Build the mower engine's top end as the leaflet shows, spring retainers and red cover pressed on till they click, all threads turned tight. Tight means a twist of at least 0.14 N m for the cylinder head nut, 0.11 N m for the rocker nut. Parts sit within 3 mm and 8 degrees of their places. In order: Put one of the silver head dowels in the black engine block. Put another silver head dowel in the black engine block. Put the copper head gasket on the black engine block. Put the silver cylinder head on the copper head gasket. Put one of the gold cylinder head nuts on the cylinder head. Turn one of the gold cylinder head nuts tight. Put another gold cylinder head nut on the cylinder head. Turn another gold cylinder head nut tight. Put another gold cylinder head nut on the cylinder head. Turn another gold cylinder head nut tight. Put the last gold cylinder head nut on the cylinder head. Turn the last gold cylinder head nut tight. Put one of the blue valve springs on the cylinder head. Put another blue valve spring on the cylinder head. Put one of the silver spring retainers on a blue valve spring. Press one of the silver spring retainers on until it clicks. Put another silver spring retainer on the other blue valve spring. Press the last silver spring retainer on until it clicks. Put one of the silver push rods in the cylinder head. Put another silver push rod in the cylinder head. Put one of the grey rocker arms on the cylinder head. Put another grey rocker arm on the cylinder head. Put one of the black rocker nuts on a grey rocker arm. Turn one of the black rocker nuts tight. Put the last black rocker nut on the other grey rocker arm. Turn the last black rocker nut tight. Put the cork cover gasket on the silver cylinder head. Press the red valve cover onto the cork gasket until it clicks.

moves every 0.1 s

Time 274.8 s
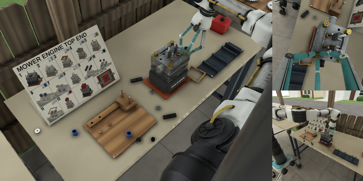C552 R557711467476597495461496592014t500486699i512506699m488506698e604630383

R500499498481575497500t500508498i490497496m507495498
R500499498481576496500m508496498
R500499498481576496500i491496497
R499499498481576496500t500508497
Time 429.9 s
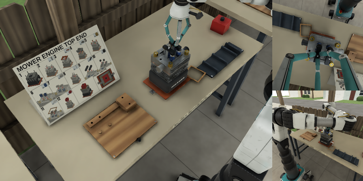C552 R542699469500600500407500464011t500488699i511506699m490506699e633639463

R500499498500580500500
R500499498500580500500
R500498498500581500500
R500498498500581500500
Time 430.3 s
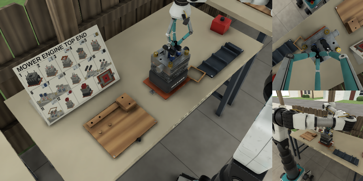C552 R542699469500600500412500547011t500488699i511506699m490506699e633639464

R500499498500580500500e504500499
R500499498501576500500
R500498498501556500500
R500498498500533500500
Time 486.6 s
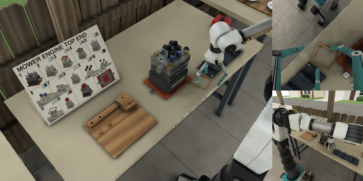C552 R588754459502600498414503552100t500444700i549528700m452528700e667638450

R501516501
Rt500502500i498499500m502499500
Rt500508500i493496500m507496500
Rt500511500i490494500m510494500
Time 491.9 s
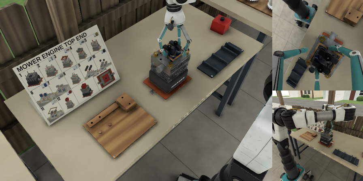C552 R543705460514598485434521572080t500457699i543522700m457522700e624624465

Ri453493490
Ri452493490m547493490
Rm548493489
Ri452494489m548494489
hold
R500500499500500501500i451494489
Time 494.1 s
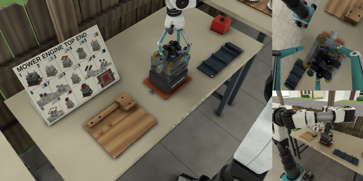C552 R543710460513598485434520573092t500442699i543525700m457526700e624626465

Ri468506494m532504494
Ri470506494m530505495
Ri471506495m529505495
Ri473507495m528505495
R498499501i474507496m526505496
Ri476507496m525506496
Ri477508497m523506497
Ri479508497m522506497
Ri480508497m520506497
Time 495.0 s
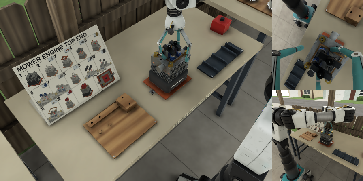C552 R543710460514598485434520573095t500442699i543530699m457528699e624626465

Ri482507498m519506498
Ri483505498m517506498
Ri484504499m516506499
Ri486504499m514505499
Ri487504499m513505499
Ri489503499m511505499
Ri490503499m510505499
Ri491503500m508504500
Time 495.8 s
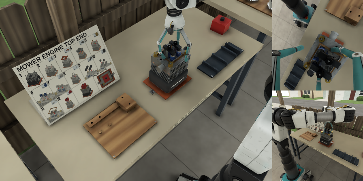C552 R543710460513598485434520573097t500442699i543532699m457531699e624626465

Ri493502500m507504500
Ri494502500m505503500
Ri496502500m504503500
Ri497501500m503502500
Ri499501500m501502500
Ri500501500m500502500
Ri501500500m498501500
Ri503500500m497501500
Ri504499500m495500500
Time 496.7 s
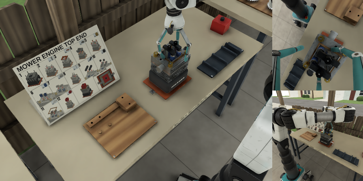C552 R543710461513598485434520573099t500442699i544532699m455532699e624626465

Ri506498500m495499500
Ri505498500m496498500
Rm497498500
hold
hold
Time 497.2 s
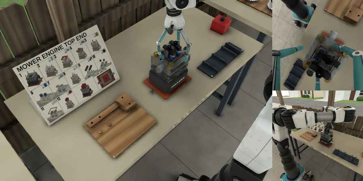C552 R543710461513598485434520573103t500442699i550529699m450529699e624626465

R500485499
R500471499e502489499
R500457499e504482498
R500450498
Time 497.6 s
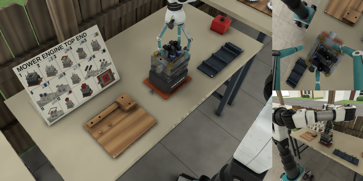C552 R543702461513598485434519573103t500442699i550529699m450529699e625624464

R500448498
R500452498
R500466498
R500480498
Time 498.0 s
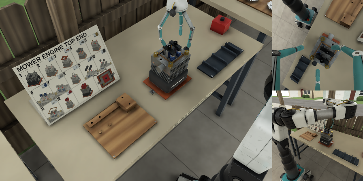C552 R543688461513598485434519573103t500442699i550529699m450529699e625618464

R500491498
hold
hold
hold
B501496500
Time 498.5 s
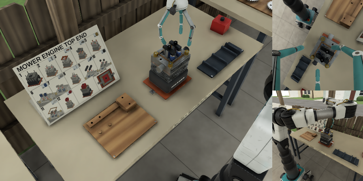C552 R543687461513598485434520573103t500442699i550529699m450529699e625618464

B503485500
B506470500
B509457499
B511449499
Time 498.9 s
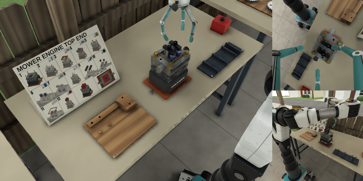C552 R547687468513598486435520573103t500442699i550529699m450529699e631618473

B511447499
B510451499
B509462499
B506477500
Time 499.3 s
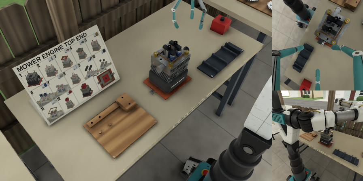C552 R560688490512598484435520573103t500442699i550529699m450529699e642618491

hold
hold
hold
hold
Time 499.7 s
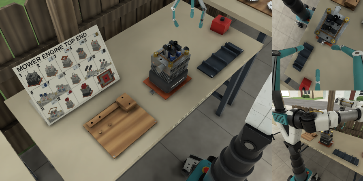C552 R559687489513598485435520573103t500442699i550529699m450529699e640617493

hold
hold
hold
hold
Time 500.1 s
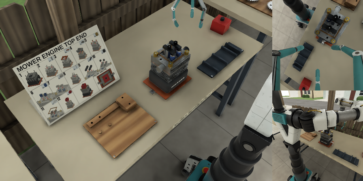C552 R560687490513598485435520573103t500442699i550529699m450529699e642618493

hold
hold
B500500500
Rt500496501i503501501m497502501
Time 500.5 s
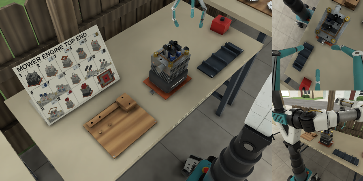C552 R560687490513598485435520573103t500442699i550529699m450529699e642618493

R501499499t500486502i513507502m488507502
R501499499t500474502i524513502m477513502
Rt500471500i528516499m473516499
Rt500477498i520512498m479512498
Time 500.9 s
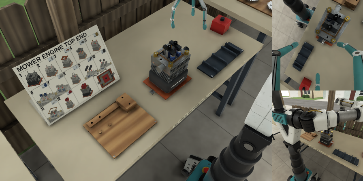C552 R560687491513598485435520573156t500416701i574542702m427542702e642618493

Ri510506498
hold
hold
R510505510501500501500t500501500i499499500m501499500
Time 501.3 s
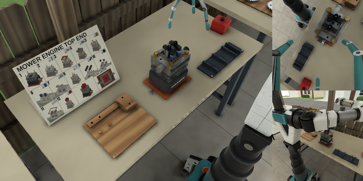C552 R560687491513598485435520573175t500404699i583548700m416549700e642618493

R522512523t500507500i494497500m506496500
R536520538502501502500t500512500i490494500m510494500
R546526549503501502500t500512500i491494500m510494500
R551529555504501503500t500512500i491495500m509495500
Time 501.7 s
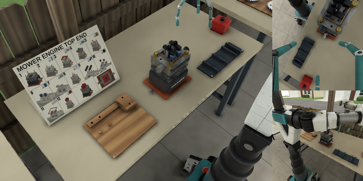C552 R570694503511599487435517574154t500417700i573542700m428542700e650622492

R554531557504501503500t500512500i491495500m510495500e543516490
R554531558504501503500t500512500i491495500m509495500
R554531558505501502500t500512500i491495500m509494500
R554531558505501502500t500512500i491495500m509494500
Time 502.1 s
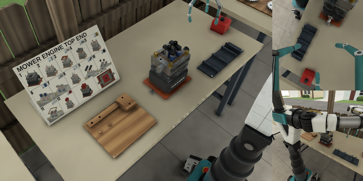C552 R586704521507599490435512575126t500433700i561535700m439535700e663627490

R554531558505501502500t500512500i491495500m509494500
R555531558504501502500t500512500i491495500m510495500
R555531558504500503500t500512500i491494500m510495500
R554530559505500503500t500512500i491494500m510495500
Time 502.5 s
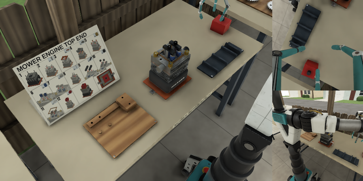C552 R602714540505600493435508576097t500449700i550529700m451528700e670631487

R555530559505501503500t500512500i490494500m510494500e505506499
R555530558505501502500t500512500i490495500m510494500e498505501
R554530557505501502500t500512500i490494500m510494500e492504504
R549527552505501502500t500512500i490494500m510494500e487508506
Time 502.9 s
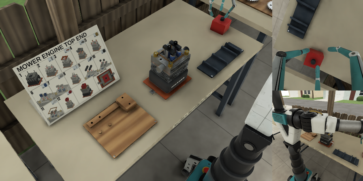C552 R619724559502600497436503577068t500465700i538522700m464521700e671632487

R541522544504500502500t500511500i489494500m511494500e485507505
R528514528t500505500i489494500m511494500
R516507515i498499500m502499500
R506502504502500500500t500507498i493496498m506496498
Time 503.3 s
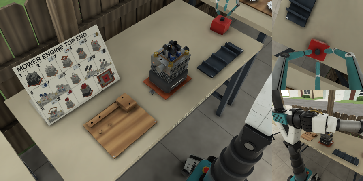C552 R628729569500600499436501577049t500472700i528516700m473516700e668634488

R501499500t500502500i497498500m503498500
Rt500502499i496498499m504498499
Rt500506499i490494498m510494498
Rt500498500i499499500m501500500
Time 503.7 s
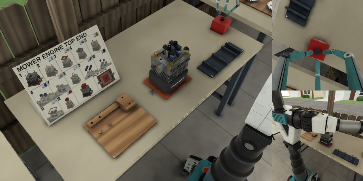C552 R628730570500600500436500577031t500479698i520511698m481511698e668634488

Rt500497501
Rm495503502
R499498497
hold
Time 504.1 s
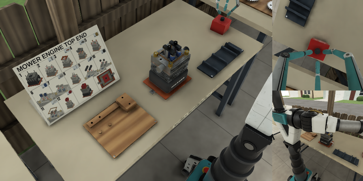C552 R628730569500600500436500577040t500474699i523513699m477513700e668634488

hold
hold
hold
R501511497e495510502
R501523497500501500500
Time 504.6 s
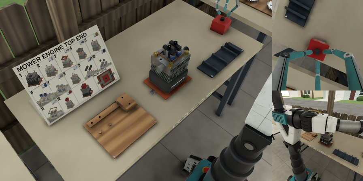C552 R627731569500600500436500577040t500474699i523513699m477513700e668634488

R502531497
R501529498
R501520497
hold
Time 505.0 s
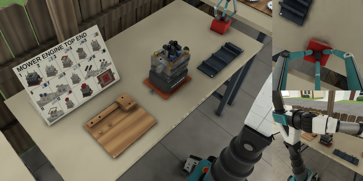C552 R628740569500600500437500577040t500474699i523513699m477513700e666638488

hold
R500500498
hold
Rt500502500i498499500m503498500
Rt500508500i493496500m508495500
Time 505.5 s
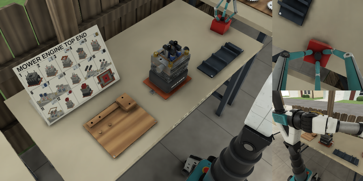C552 R628741569500600500437500577039t500474699i523513699m478513700e666638488

Rt500512500i490494500m511494500
Rt500502500i499500500m502499499
Rt500505498i493496498m508495497
Rt500510496i486492495m514492494
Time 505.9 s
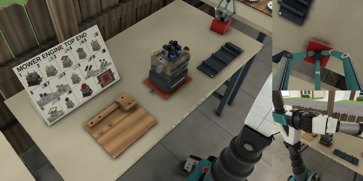C552 R628741569500600500437500577024t500482699i517509699m485509699e666638488

Rt500518495i478487492m522487492
Rt500510497i486492495m514492495
R500496498t500510497m514492495
R500487498
R500478498i486492495m515491495
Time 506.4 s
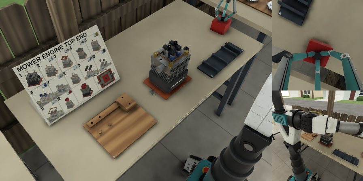C552 R628740569500600500437500577019t500485698i514508699m487508699e666638488

R500478498t500511497i485491495
R500484497i485491494m516491494
Rt500513496i482490493m518489493
Rt500515495i480489492m520488492
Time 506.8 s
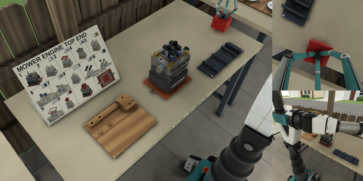C552 R628735569500600500437500577018t500485698i514508699m487508699e668637488

R500497498m520488491
hold
R499497496
R492492489
R484485479
